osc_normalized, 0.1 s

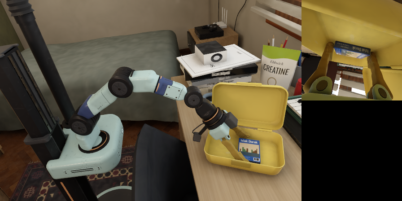R 552 -134 255, 59 -25 -77, 39 92 0, 93. Camera 337 -587 774, -6 83 -55, 99 -3 -15

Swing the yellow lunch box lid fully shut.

[-0.002, 0.000, 0.016, 0.000, 0.000, 0.000, -1.00]
